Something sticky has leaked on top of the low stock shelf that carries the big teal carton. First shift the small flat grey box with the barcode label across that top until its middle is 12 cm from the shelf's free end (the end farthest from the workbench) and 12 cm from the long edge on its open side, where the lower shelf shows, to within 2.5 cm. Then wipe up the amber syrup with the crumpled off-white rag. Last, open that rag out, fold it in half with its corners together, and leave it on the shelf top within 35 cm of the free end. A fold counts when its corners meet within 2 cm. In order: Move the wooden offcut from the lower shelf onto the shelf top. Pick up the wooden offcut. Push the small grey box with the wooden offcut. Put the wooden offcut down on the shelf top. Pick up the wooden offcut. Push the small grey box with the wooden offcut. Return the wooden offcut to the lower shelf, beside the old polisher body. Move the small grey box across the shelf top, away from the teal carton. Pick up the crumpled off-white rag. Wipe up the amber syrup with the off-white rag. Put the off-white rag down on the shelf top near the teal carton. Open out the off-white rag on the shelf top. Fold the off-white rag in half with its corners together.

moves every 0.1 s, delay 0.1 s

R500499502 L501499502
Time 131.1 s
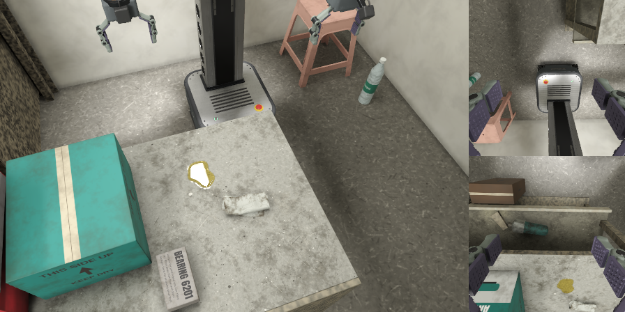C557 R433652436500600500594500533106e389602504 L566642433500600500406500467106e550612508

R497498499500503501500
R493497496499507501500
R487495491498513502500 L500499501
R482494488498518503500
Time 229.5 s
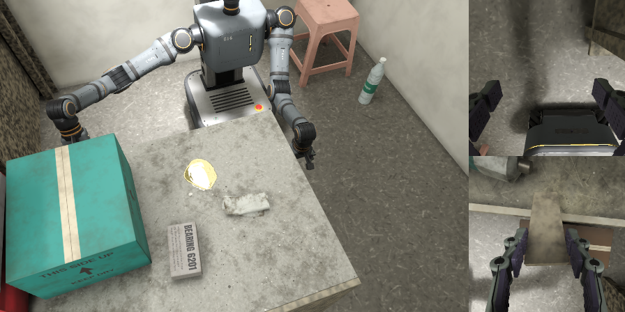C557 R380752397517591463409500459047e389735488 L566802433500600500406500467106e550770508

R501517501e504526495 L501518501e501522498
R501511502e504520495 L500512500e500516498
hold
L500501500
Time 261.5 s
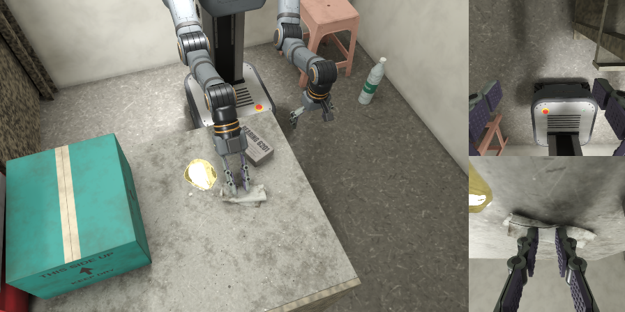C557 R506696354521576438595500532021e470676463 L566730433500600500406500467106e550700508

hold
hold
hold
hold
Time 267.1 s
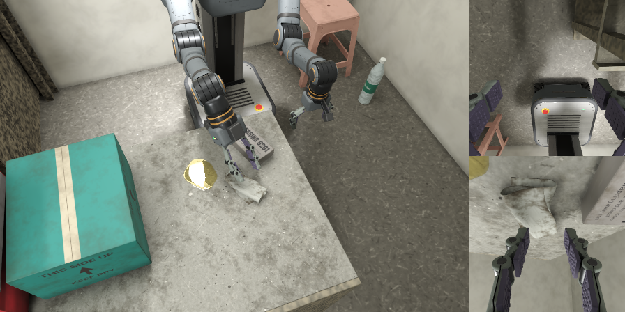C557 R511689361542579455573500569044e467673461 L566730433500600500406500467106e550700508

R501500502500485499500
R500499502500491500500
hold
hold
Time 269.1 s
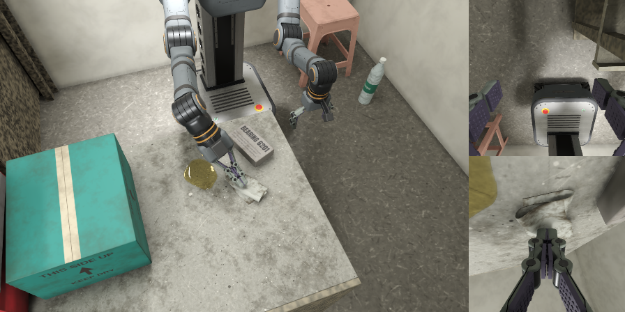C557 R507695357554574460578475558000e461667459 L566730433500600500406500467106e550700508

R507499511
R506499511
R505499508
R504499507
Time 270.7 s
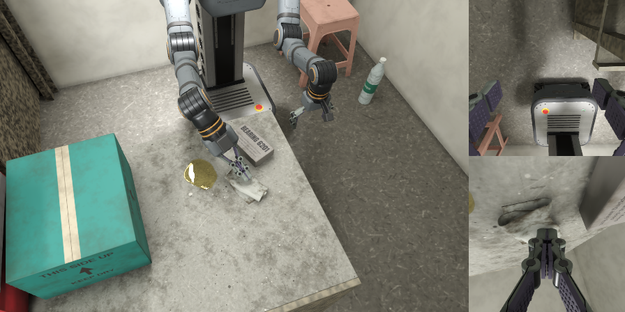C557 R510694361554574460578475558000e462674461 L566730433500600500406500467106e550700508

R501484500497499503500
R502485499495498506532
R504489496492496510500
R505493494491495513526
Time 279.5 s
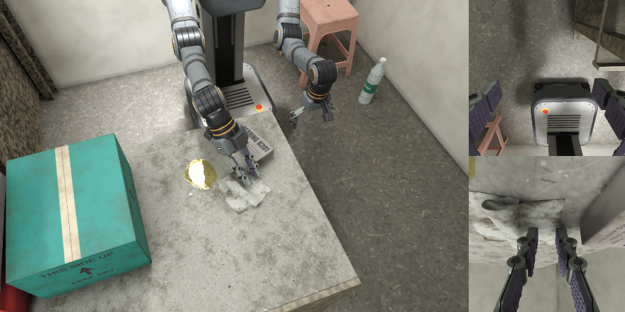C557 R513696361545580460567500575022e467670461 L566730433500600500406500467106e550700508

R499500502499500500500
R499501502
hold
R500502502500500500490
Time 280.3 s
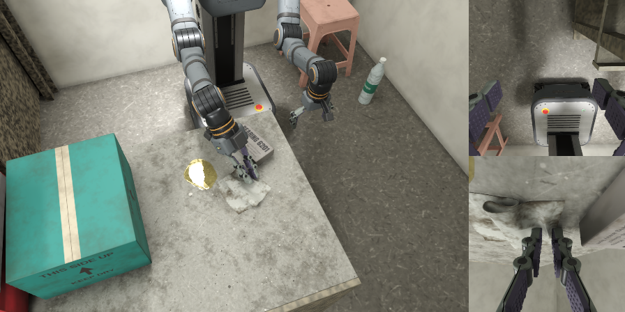C557 R513696361545579459567500575011e467671461 L566730433500600500406500467106e550700508

hold
R500501502500500501495
hold
R500502501
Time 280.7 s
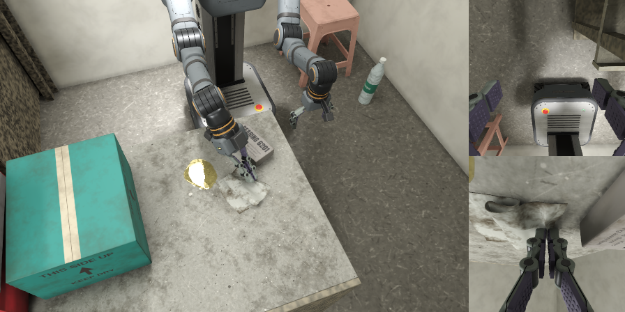C557 R513696361545580459567501575002e467671461 L566730433500600500406500467106e550700508

hold
hold
hold
hold
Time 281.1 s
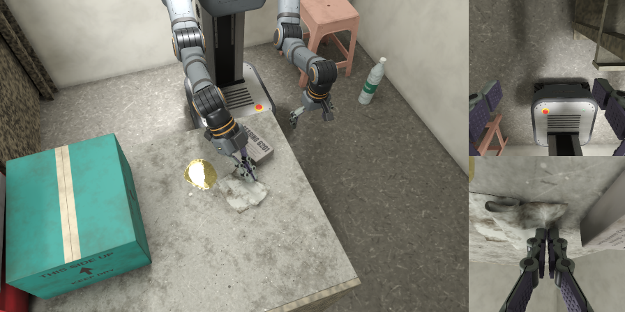C557 R513696361545580459567501575001e467671461 L566730433500600500406500467106e550700508

hold
hold
hold
R499499502 L500497501
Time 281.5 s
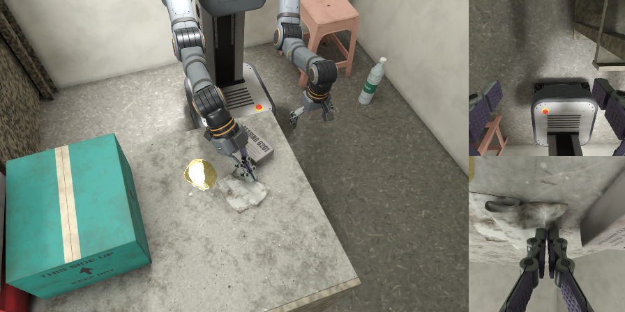C557 R513696361545580459567501575001e467671461 L566730433500600500406500467106e550700508

R499494502e500490500 L500491501e501491499
R500486501e500481500 L500483501e501482499
R500475502e500472499 L500475501e501474499
R500468503e500468499 L500470502e501472498
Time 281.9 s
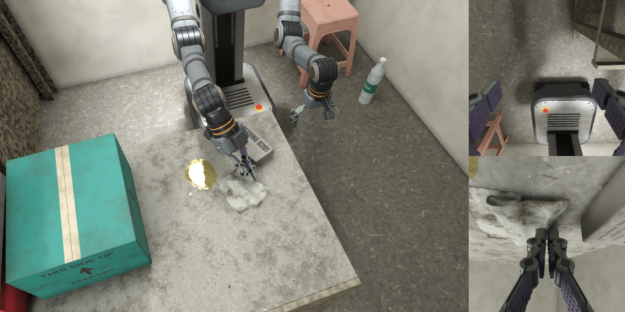C557 R513694361545580460567500575001e467669461 L566726433500600500406500467106e550698508

R500465503e500467499 L500467501e502470497
R500468502e500467499 L500468501e502471498
R500471502e500469499 L500472501e502472498
R500474502e500471499 L500474501e501473499
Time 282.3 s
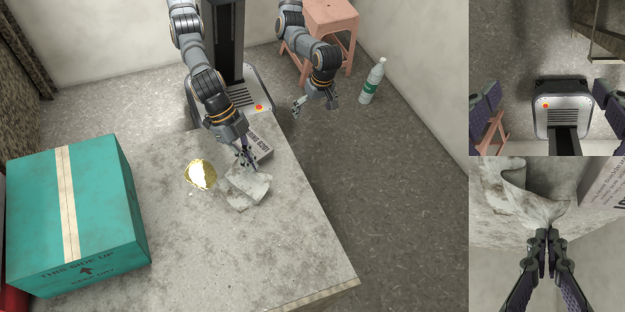C557 R513682361545580459567501575001e467659461 L566715433500600500406500467106e550688508

R500474502e500471499 L500474501e502473499
R500474502e500471499 L500474501e502473499
R500474502e500471499 L500474502e501473499
R500473502e500471499 L500474502e501473499
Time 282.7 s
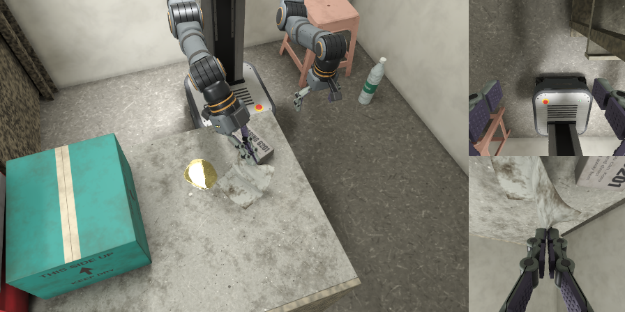C557 R513673361545580460567501575001e467649461 L566706433500600500406500467106e550678508

R500473502e500471499 L500473501e502473499
R500473502e500471499 L500474501e502473498
R500474502e500472499 L500475501e502474499
R500475502e500472499 L500476501e502474499
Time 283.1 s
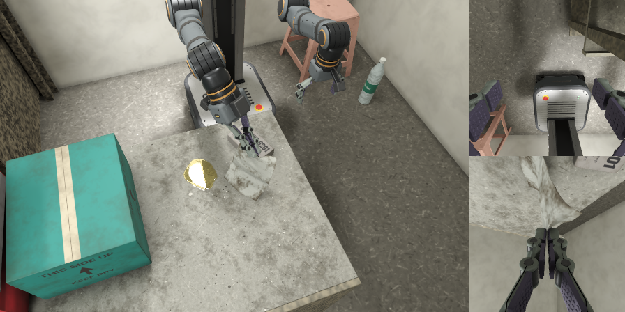C557 R513664361545580459567501575001e467640461 L566697433500600500406500467106e550669508

R500478503e500474500 L500478501e502475500
R500484503e500478500 L500484501e502479500
L500491502
R500497502
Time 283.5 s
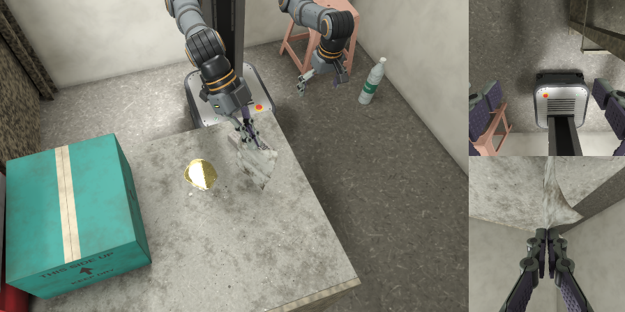C557 R513657361545580460567501575001e467632461 L566690433500600500406500467106e550661508

hold
hold
hold
hold
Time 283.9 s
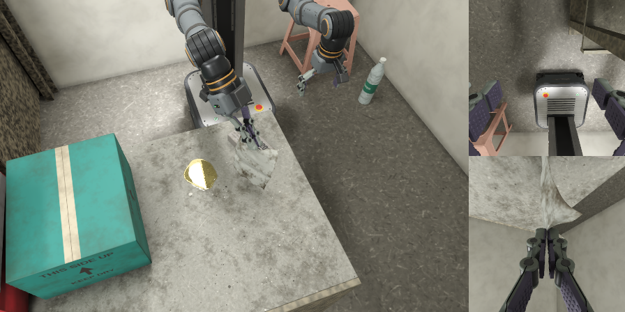C557 R513657361545580460567501575001e467632461 L566690433500600500406500467106e550660508

hold
hold
hold
hold
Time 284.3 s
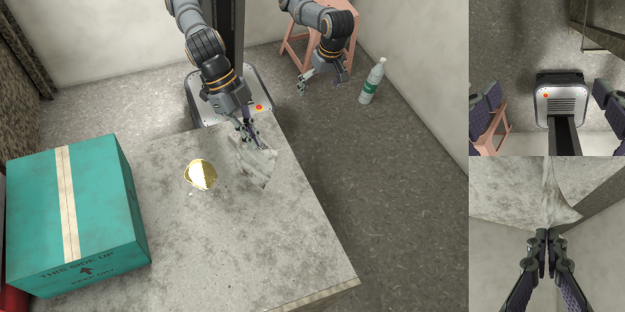C557 R513657361545580459567501575001e467632461 L566690433500600500406500467106e550660508

hold
hold
hold
hold
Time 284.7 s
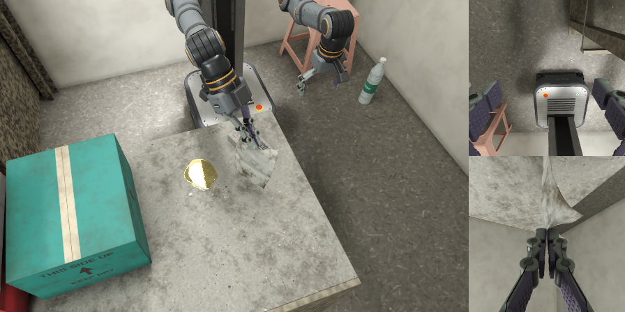C557 R513657361545580459567501575001e467632461 L566690433500600500406500467106e550660508

hold
hold
R498498502500504499500
R496498502500509499500
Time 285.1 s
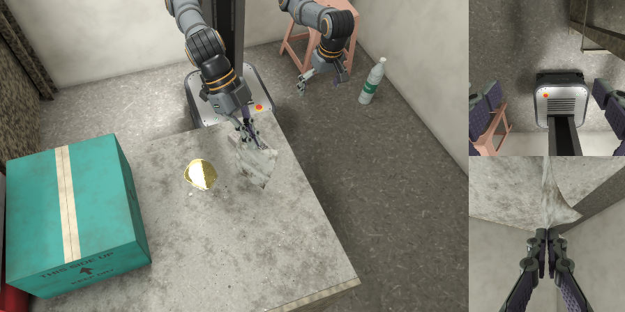C557 R513657361545580459567501574001e467632461 L566690433500600500406500467106e550660508

R493498501500516500500
R492498501500520500500
R491498501500522500500
R491498501500522500500
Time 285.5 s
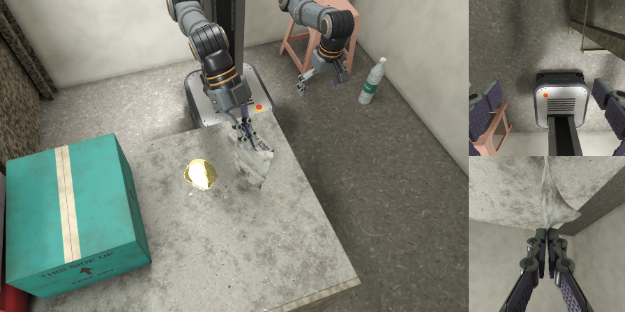C557 R511657361536580452580500560001e468636462 L566690433500600500406500467106e550660508

R491499500500522500500
R490498500500522500500
R490499500500522500500
R490498501500522500500
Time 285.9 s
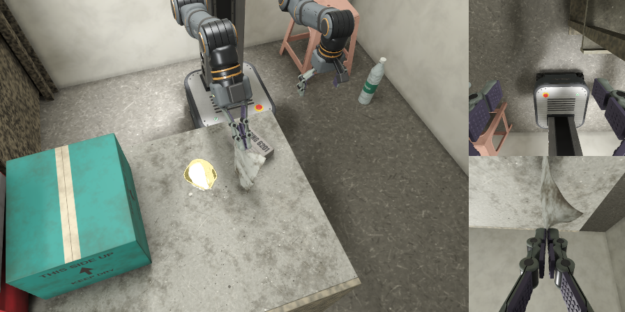C557 R507657360523580444593500537001e470640465 L566690433500600500406500467106e550660508

R489499501500523500500
R488498501500523500500
R487499501500523500500
R487499501500522500500
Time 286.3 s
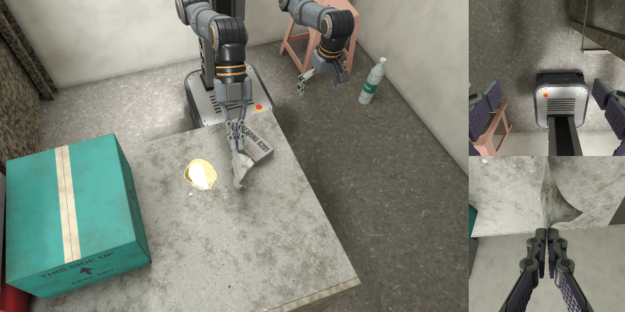C557 R503657360506580440600499509001e473641466 L566690433500600500406500467106e550660508

R487499501500522501500
R487498500500522501500
R486499501500522501500
R486499501500522500500
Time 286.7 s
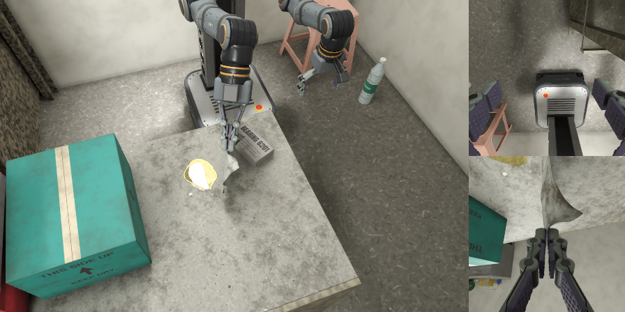C557 R499657359489580441598500482001e476638466 L566690433500600500406500467106e550660508

R488500502500519500500 L500499501
R490499502500516500500
R494499502
R497498502500504500500
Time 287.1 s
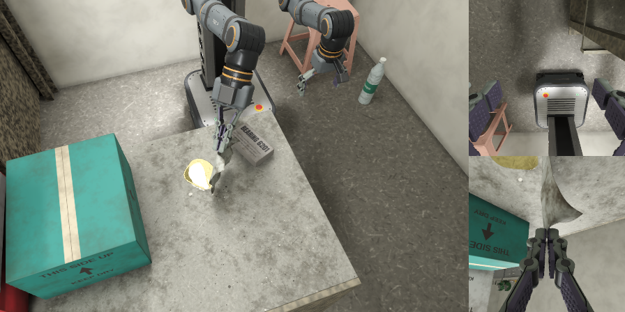C557 R494657359476580445592500460001e477631464 L566690433500600500406500467106e550660508

hold
hold
hold
hold
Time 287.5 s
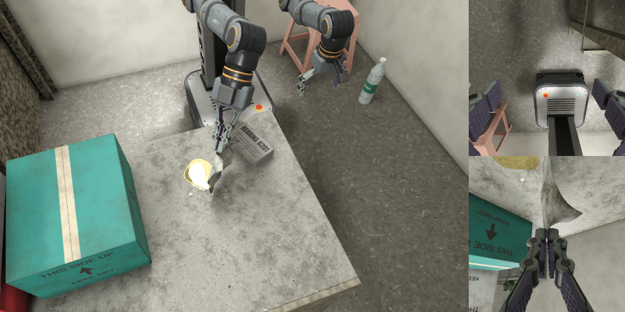C557 R494657359475580445591500459001e478630464 L566690433500600500406500467106e550660508

hold
hold
hold
hold
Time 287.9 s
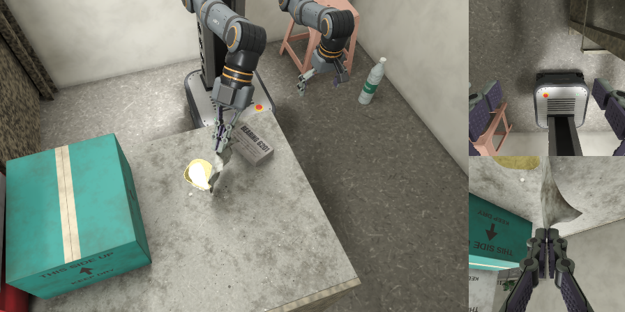C557 R494657359475580445591500459001e478630464 L566690433500600500406500467106e550660508

hold
hold
hold
hold
